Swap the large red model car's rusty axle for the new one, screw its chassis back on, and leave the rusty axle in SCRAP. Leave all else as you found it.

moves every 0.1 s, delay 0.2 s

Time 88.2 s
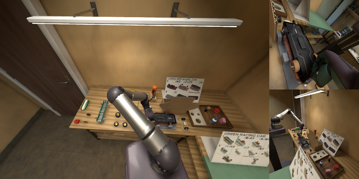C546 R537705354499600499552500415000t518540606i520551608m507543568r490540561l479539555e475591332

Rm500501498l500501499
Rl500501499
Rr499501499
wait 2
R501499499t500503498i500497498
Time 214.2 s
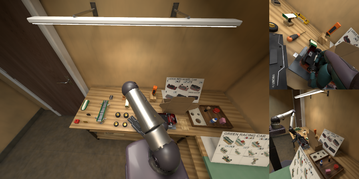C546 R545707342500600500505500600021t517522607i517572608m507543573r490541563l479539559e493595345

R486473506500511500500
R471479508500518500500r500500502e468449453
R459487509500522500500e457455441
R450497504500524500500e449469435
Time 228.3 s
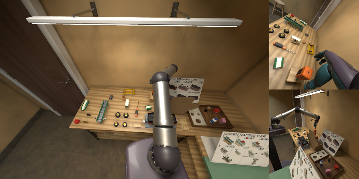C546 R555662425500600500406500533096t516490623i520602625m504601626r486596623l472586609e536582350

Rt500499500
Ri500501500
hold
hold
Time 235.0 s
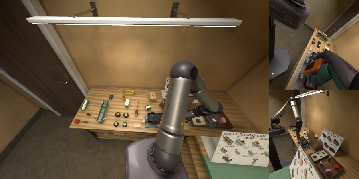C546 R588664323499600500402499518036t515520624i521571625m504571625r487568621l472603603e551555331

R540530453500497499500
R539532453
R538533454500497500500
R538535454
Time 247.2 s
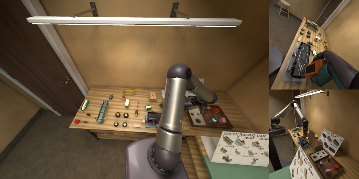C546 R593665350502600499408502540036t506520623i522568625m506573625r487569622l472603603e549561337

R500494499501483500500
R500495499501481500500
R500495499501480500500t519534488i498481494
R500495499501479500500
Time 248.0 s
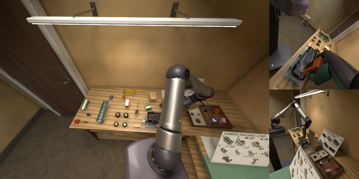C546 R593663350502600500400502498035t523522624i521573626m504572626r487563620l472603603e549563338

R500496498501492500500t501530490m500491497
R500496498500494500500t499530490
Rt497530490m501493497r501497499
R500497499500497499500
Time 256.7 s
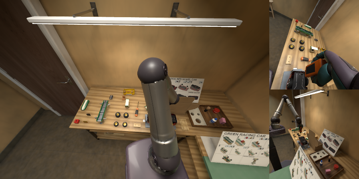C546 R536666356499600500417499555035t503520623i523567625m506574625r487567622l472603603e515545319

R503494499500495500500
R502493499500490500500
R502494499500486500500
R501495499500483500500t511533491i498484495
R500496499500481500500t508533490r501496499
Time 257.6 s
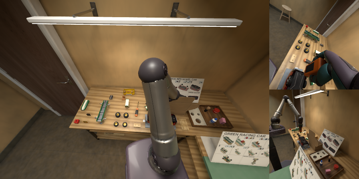C546 R536664356500600499406500534036t508520624i522569625m505574626r487565622l472603603e516546321

R501498499500487500500t502532490r501498499
hold
hold
Rt503531490r502495499
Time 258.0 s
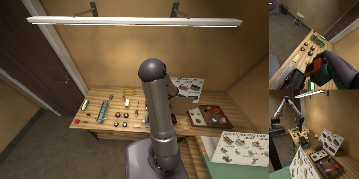C546 R536664356500600499400500510036t507520623i522569625m505574626r487566622l472603603e516548323

hold
hold
R500493499t503531490i499482494m500488496r502496499
R501487500
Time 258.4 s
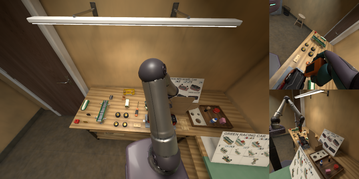C546 R536664356500600499400500508036t505521623i522569625m505574626r487566622l472603603e516548323

R502480507
R505477517500502500500
R510479533499503500500
R514484547499504500500
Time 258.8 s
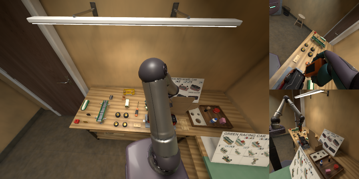C546 R536661356500600499400500508035t503521623i523568625m505574626r487567622l472603603e516546321

R516492557499504501500t505531491i498484495r501494498
R517498561500505501500
R517504561500505500500
R517508561500505500500
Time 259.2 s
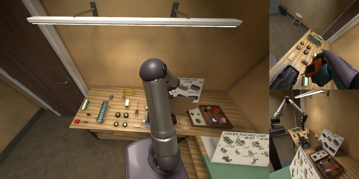C546 R540655370500600498401500512035t503521623i523568625m506574625r487567622l472603603e517549326

R517512560500505500500
R517514560500505500500
R517515560500505501500
R517515560501505500500
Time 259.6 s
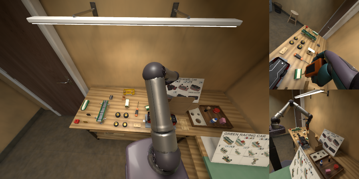C546 R546657391499600497402500518035t502521623i522568625m506574625r487567622l472603603e522561337

R516515559501505500500
R515513556501505500500
R513511546
R510508534501503500500
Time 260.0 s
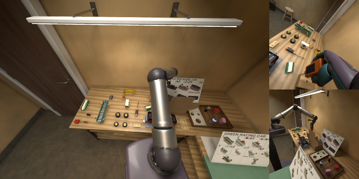C546 R551663411499600496403500523035t502521623i522568625m506574625r487567622l472603603e530575347

R506504519
R502500508501501500500
hold
hold
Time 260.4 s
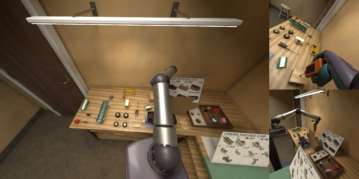C546 R555667424499600496404500527035t502521623i522567625m506574625r487567622l472603603e538588352

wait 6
R499498499
hold
hold
R499505499
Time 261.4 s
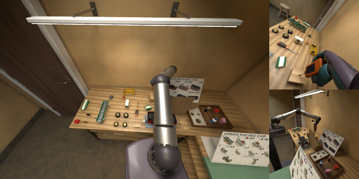C546 R555667425499600496404500527035t502521623i522567625m506574625r487567622l472603603e539588352

R499512499
R499516499
R499517499
R500525498
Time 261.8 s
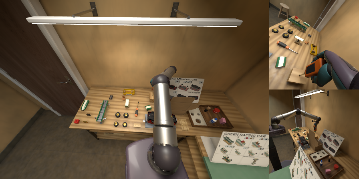C546 R555668425499600496404500527035t502521623i522567625m506574625r487567622l472603603e539589353

R500534498
R500539498
R500537499
R500524498
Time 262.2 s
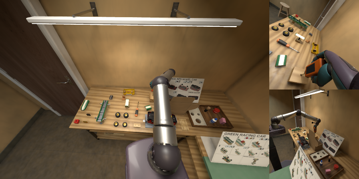C546 R555677425499600496404500527035t502521623i522567625m506574625r487567622l472603603e539594354

hold
hold
R499499499
hold
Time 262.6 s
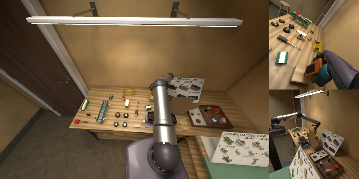C546 R555687425498600496404500527035t502521623i522567625m506574625r487567622l472603603e540600355

hold
R500499499t502516497i499492498m500494499r501497499
Rt501500500i500500501m500499500r500499500
Rt500498500i500502500m500502500r500502500
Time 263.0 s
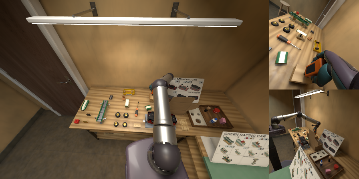C546 R555687425499600496404500527035t502521623i522567625m506574625r487567622l472603603e540600355

Rt500496500i500504500m500504500r500504500
Rt503491500i500513499m499511499r500513500
Rt509484500i499521499m499517499r500522499l500501500
Rt510488501i499516500m499511500r500516500
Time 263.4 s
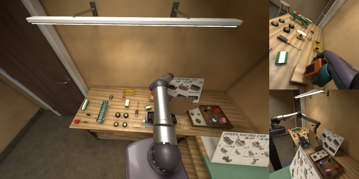C546 R555687425499600496404500527042t502517623i522571625m506577626r487569622l472603603e540600355

Rt508494501i499508500m499504500r501507500
Rt505500501r501503500l500501499
hold
R500493498
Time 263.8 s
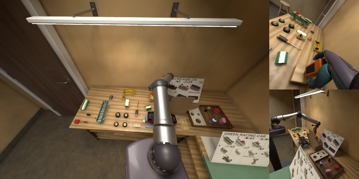C546 R555687425499600497404500527070t512504624i521589625m505590625r487587622l472602603e540600355

R500480498l500502499
R500464499l499500500
R500450499l500498501
R500448499l500495503
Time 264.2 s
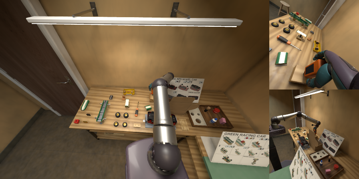C546 R555684425498600496404499527069t514505624i521588625m504589625r487589622l472602604e540598355

R500454499t501500500l500495503
R500468499l500492504
R500483499l500493503
hold
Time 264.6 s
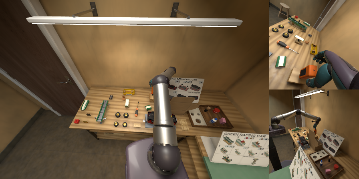C546 R555668425499600497404500527069t515505624i521588625m504589625r487589622l472597606e538589353

hold
hold
R502497486500505500500t500507500i500493500m500494500r500495500l501495501
R504495471500510500500t500513500i500487500m500488500r500489500l501488500
R507492453501517500500i500487500m500488500r500489500l500489500
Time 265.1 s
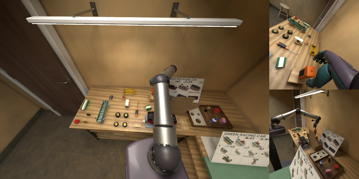C546 R555665425499600496404500527069t515505624i521588625m504589625r487589622l472591609e538588352

R508490441501521500500t500511500i500488500m500488500r500488500l500490499
R509490434500524500500t500510500i500488500m500488500r500488500l500489500
R508491431500524500500t500509500i500488500m500488500r500487499l500488500
R508493431500525499500t500509500i500489500m500488500r500487499l500488500
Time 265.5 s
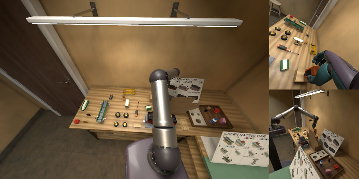C546 R557663413498600498409499542043t515517624i521575625m504576625r487577622l473578609e531574347

R508493431500525499500t500510500i500495500m500495500r500494500l500495500
R508494430499525499500t500503500r500496500l500496500
R508496430499525500500t500507498i499495499m500497499
R509500431499524500500t500503500i500499500m500498500r500498500
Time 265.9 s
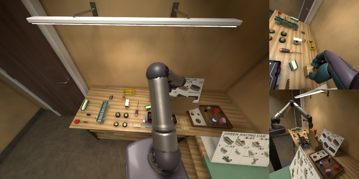C546 R559661391498600499425499566018t515528624i521561625m504562625r487563621l473565609e524558336

R512505433500524500500t500507498i500496499m500498499
R515513436500524499500t500500501i500502500m500499500
R519523441500525499500t500503499i500498499m500498499
R523534449499525499500t500496501i500502501m500501501
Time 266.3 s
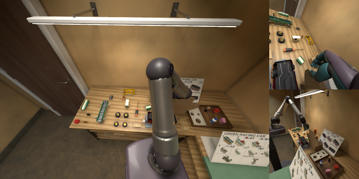C546 R562660368498600500447499585011t515534624i521559625m504561625r487561622l472563609e523547324

R527544457499525499500t500503499i500498500m499500500
R528551466499525499500t501507498i500496499m500499500e528539544
R528555473500524499500t500499501i500501500m500500501e531549548
R523555480500523499500m500500501e529553545
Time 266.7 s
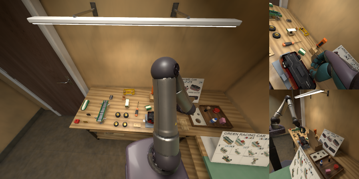C546 R569670350499600500474499597010t515534624i521559625m504560625r487561622l472563609e528549327

R518551486500520499500m500501500e525552537
R511541491500514499500e518542527
R505530495e511532519
R502517498
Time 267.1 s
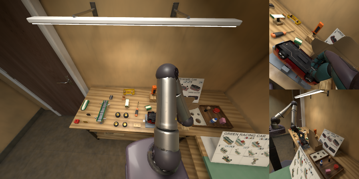C546 R577688343499600500501500600011t515534624i521560625m504560626r487561622l472563609e538565342

hold
hold
hold
R499502499
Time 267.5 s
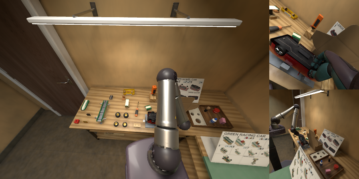C546 R578696342500600500507500600011t515534624i521560625m504560625r487561622l472563609e541574346

R499505499
R500507500
R500507500
R501507501
R500506501
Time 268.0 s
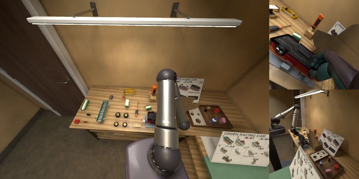C546 R578697342500600500507500600011t515534624i521560625m504560625r487561622l472563609e542575347

R500506502
R500506502
R500506502
R501506503
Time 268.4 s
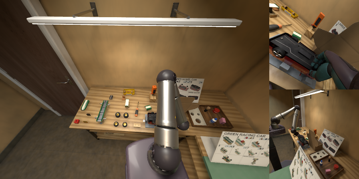C546 R578700343500600500507500600012t515533625i521560625m504560625r487561622l472563609e542577348

R501506503
R500507503
hold
R500507502t500504499
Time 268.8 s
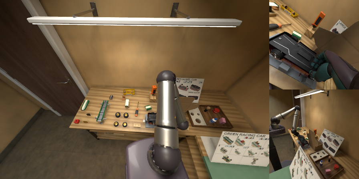C546 R579702344500600500507500600014t515531625i521560625m504560625r487561622l472563609e543579349

Rt500505499
hold
Rt500506499
Rt500507499
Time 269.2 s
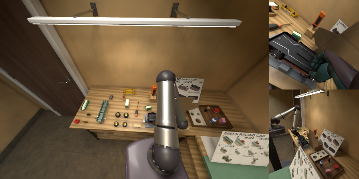C546 R579702344500600499507501600015t515530625i521560625m504560625r487561622l472563609e542578349

R501503501t500493499i500513500m500513500r500509500l500513500
R501496501t500483499i500519500m500520500r500516500l499518500
R501486501t501480498i500518500l499518500
R500473499t501482499r500511500l501509500e492474487
R499460496t500494500r500507500l501504500e487461479
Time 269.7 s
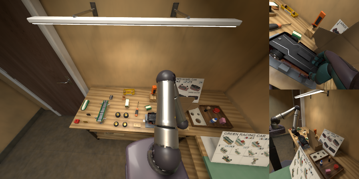C546 R579702344500600499507501600029t515526624i521570625m504571625r487568622l472573610e542578349

R499451494t500501501e484452471
R499445491e483445462
R500444489e483444455
R499449488e484450453
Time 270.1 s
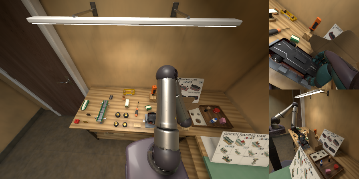C546 R578688344500600500507500600054t515511624i521580625m504580625r487580622l472583609e539567343

R499459489
R500473492
R500486495
hold
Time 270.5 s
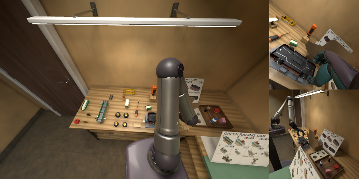C546 R578672340500600500507499600052t515513624i521580625m504580625r487581622l472583609e533549328

hold
hold
hold
hold
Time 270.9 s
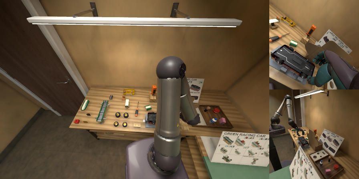C546 R578670340500600500507500600052t515513624i521580625m504580625r487581622l472583609e532546324

hold
hold
hold
hold
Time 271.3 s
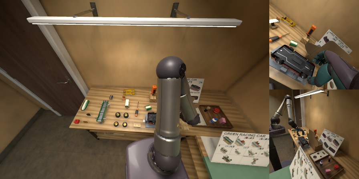C546 R578670340500600500507500600052t515513624i521580625m504580625r487581622l472583609e532546324

hold
hold
hold
hold
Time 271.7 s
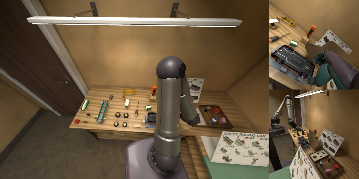C546 R578670340500600500507500600052t515513624i521580625m504580625r487581622l472583609e532546324

done
